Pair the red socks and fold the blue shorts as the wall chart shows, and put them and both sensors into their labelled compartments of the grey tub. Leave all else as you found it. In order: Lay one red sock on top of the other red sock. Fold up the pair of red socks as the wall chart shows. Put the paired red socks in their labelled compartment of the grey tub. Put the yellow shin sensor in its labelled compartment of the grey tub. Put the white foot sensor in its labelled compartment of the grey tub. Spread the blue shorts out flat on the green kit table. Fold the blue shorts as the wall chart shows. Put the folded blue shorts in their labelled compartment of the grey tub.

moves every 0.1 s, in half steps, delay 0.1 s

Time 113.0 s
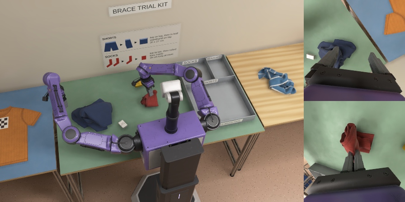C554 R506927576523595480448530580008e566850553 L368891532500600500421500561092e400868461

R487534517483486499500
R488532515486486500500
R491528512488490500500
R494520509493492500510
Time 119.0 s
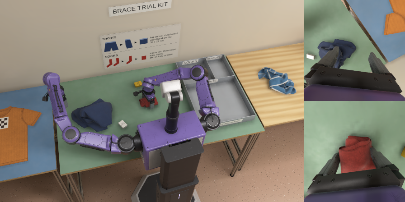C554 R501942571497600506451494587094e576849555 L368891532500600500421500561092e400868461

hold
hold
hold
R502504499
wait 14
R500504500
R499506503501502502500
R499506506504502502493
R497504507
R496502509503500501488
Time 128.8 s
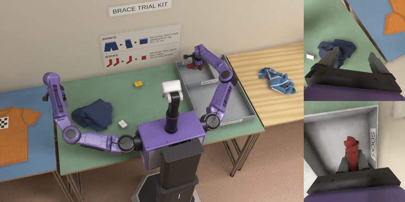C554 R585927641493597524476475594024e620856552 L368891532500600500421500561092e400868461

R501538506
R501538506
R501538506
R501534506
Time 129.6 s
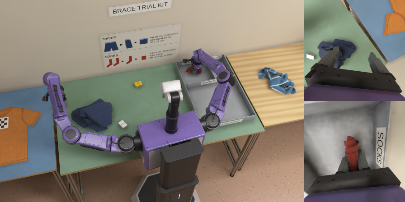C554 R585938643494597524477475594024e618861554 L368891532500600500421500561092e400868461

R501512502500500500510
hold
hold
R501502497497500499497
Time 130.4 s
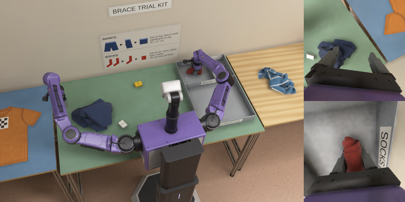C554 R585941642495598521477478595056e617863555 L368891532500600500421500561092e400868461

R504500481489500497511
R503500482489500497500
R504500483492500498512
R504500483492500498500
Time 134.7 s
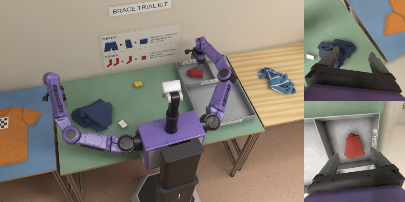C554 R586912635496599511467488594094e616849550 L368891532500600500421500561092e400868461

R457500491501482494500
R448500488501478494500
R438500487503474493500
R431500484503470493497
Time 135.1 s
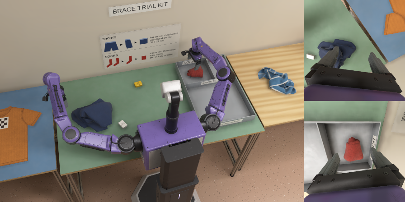C554 R579912634498599512458488590094e614848551 L368891532500600500421500561092e400868461

R426500483504468491500
R420500481504464491500
R415500480504464491500
R409500479504462491497
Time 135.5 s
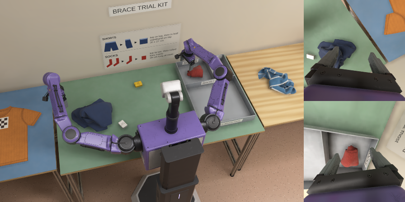C554 R567912631500599514442489581091e610847552 L368891532500600500421500561092e400868461

R408502477504460491500
R408502477504460491500
R408502477504460491500
R408502477504460491500
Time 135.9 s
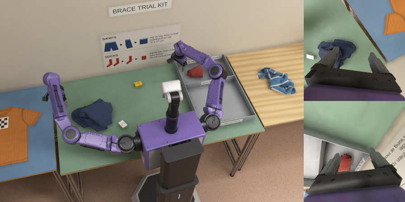C554 R552912628502599516425491566088e603845553 L368891532500600500421500561092e400868461

R408502477504460491500
R411502478504460491497
R415502477504462491500
R420502477505464492500
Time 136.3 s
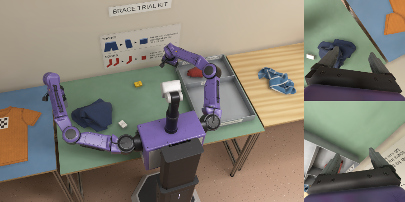C554 R537913624504598519412495547085e594845554 L368891532500600500421500561092e400868461

R422504478505466492500
R422506478506466494500
R421512476506466494500
R420518474507464496497
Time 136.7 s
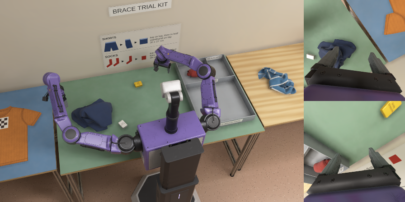C554 R524913620504597522404498529085e586845554 L368891532500600500421500561092e400868461

R418524474507462496500e453504496
R417526472508462497500
R417530472509462499500
R417532472509462499500
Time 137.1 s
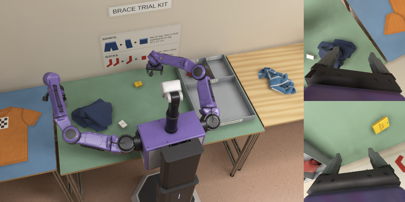C554 R511917616502596527400499508082e578846554 L368891532500600500421500561092e400868461

R419534473510464501500
R423534475510464501497
R428534474510466501500
R433532476508468502500
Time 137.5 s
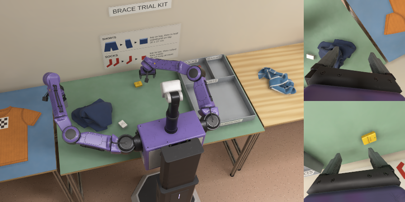C554 R498923612496595531401500487079e572849554 L368891532500600500421500561092e400868461

R440530479508472502500
R448528481506476501500
R457522484506480501500
R465518486506484501500
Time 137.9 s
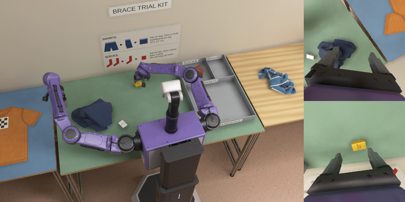C554 R488928608490593534404500472079e566852554 L368891532500600500421500561092e400868461

R479510492
hold
hold
hold
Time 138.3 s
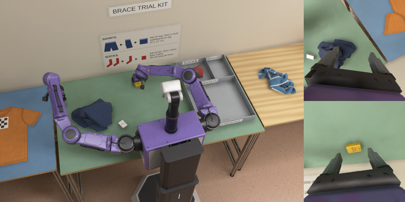C554 R485929607488593536406500467079e564854554 L368891532500600500421500561092e400868461

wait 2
R501506502
R500512504500500500497
R500518507
R499524510
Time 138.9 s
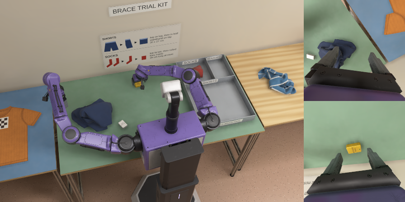C554 R485930607488593536406500467076e564854554 L368891532500600500421500561092e400868461

R499528510
R497530511
R497532511
R498532513
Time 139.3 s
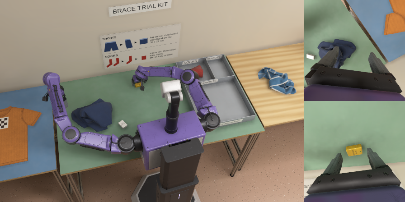C554 R484935609488593536406500467076e563857554 L368891532500600500421500561092e400868461

R497532511
R499528510498500501500
R498522508
R500516507
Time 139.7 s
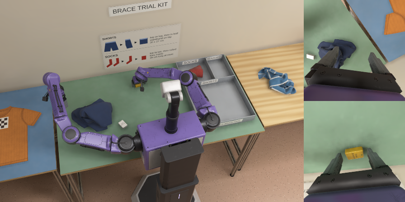C554 R484940611488593535406500467076e561861555 L368891532500600500421500561092e400868461

R500510504
hold
hold
hold
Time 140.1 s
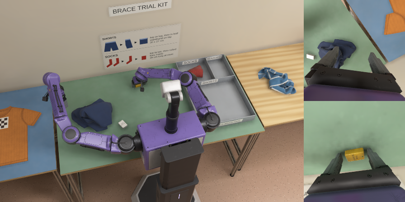C554 R484942612487593535406500467076e561863555 L368891532500600500421500561092e400868461

R500500500500500500495
hold
R500500500500500500495
hold
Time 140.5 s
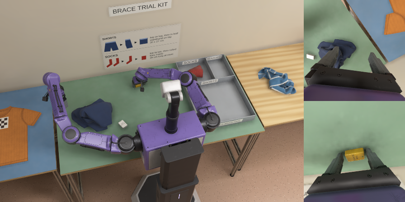C554 R484942612487593535406500467066e561863555 L368891532500600500421500561092e400868461

R500498500500500500495
hold
R500498500500500500495
R500500500
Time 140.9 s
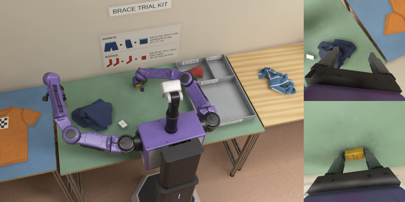C554 R484942612487593535406500467056e561863555 L368891532500600500421500561092e400868461

R500500500500500500495
hold
R500500500500500500495
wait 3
R503490501
R504478500
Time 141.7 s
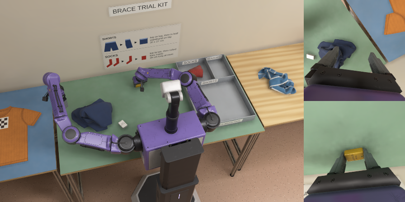C554 R484942612488593535406500467053e561863555 L368891532500600500421500561092e400868461

R510464501500502500500
R513454499500504500500
R517448501500506500500
R520446502500506500500
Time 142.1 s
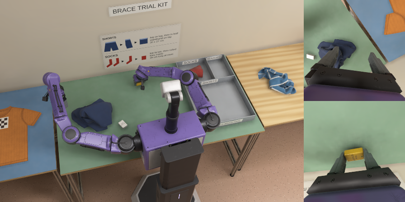C554 R485936612488593535405500468053e563860555 L368891532500600500421500561092e400868461

R523446502502506499500
R528450504502508499500
R538454505500510500500
R552456508500512500500
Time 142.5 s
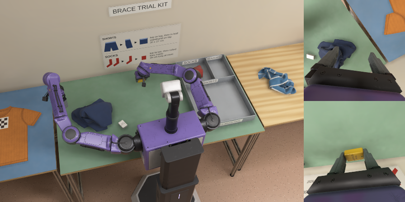C554 R489928612489593536404500471053e566855555 L368891532500600500421500561092e400868461

R573460511500516500500
R592458518500520500500e563456496
R611460523500524500500e574456494
R624462524499526498500e581458490
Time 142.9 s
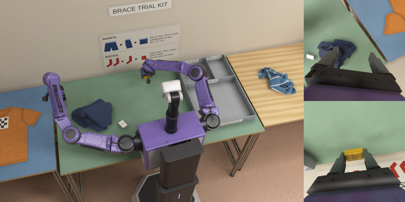C554 R501921614492592537402500480053e574848554 L368891532500600500421500561092e400868461

R633466528499528498500e587464488
R639470531499528498500
R639476534500528500500
R635484536500526500500
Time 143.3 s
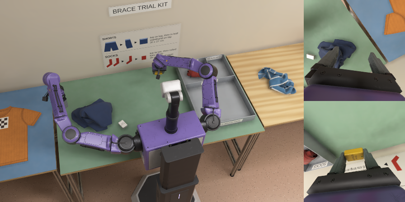C554 R522915619498593538400500495053e588842553 L368891532500600500421500561092e400868461

R630492535500524500500
R627496537499522498500
R627500537499522498500
R629500540499522498500
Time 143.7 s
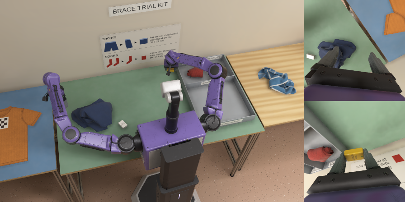C554 R543914625503593538400500509053e601841551 L368891532500600500421500561092e400868461

R631502541500522500500
R634502541500522500500
R633502540500520500500
R630502539500520500500
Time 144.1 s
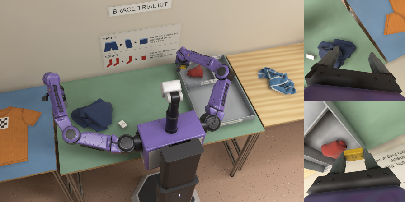C554 R564914631507593537402500521053e611843549 L368891532500600500421500561092e400868461

R627502537500518500500
R622502537502518499500
R614504535501516497500
R606504533501514497500
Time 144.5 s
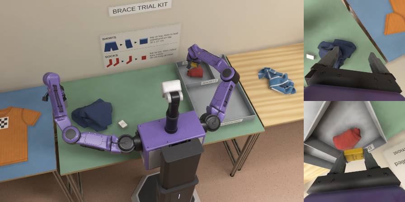C554 R585915637511593536405500531053e619845547 L368891532500600500421500561092e400868461

R599506530499512498500
R594506531500512500500
R593508532500512500500
R591510533500510500500
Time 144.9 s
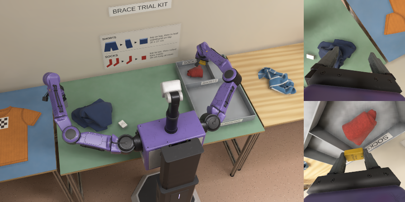C554 R601916643514593534407500537053e623849547 L368891532500600500421500561092e400868461

R588512532502510499500
R586516532502508499500
R580516530502508499500
R575516529500508500500
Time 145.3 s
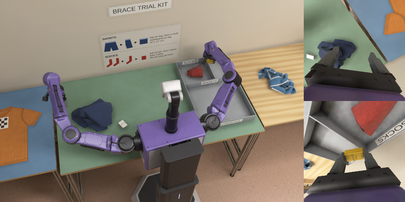C554 R615918648516593534409500542053e624853548 L368891532500600500421500561092e400868461

R566514527500508500500
R557514523
R545512519502504499500
R533508515
